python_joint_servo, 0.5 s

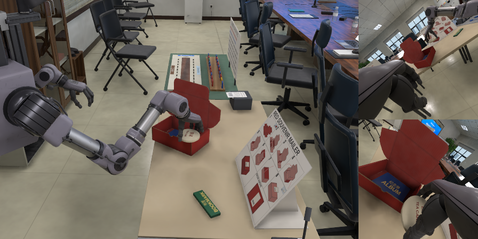R joints 36 3 90 8 -87 -5, 645 -270 917, 3 3 -100, 99 12 3, 87, tips 15 -6 124, 25 94 125, 5 99 125, -15 95 122, -37 90 109. L joints 6 35 133 60 -79 -11, 462 242 950, 17 -19 -97, -69 68 -26, 32, tips 15 -23 125, 23 -70 125, 5 -70 125, -13 -71 122, -33 -71 109. Torso joints 396. Base. Camera -313 -1092 1664, 65 59 -47, 68 -74 1
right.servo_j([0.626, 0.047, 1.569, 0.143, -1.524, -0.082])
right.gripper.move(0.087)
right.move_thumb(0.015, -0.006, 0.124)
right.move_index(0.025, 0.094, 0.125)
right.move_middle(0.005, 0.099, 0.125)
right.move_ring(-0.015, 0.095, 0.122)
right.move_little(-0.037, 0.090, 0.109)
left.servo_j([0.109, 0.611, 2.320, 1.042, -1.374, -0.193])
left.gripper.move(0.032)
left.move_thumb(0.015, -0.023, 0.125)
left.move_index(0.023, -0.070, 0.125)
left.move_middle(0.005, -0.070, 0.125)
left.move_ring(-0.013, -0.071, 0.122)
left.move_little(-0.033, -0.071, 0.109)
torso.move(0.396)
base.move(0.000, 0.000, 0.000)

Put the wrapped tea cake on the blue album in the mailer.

right.servo_j([0.774, -0.158, 1.312, -0.081, -1.369, -0.029])
right.gripper.move(0.073)
right.move_thumb(0.015, 0.017, 0.127)
right.move_index(0.024, 0.082, 0.126)
right.move_middle(0.005, 0.091, 0.126)
right.move_ring(-0.015, 0.090, 0.122)
right.move_little(-0.038, 0.090, 0.109)
left.servo_j([0.110, 0.611, 2.320, 1.043, -1.373, -0.192])
left.move_index(0.023, -0.070, 0.126)
left.move_little(-0.033, -0.072, 0.109)
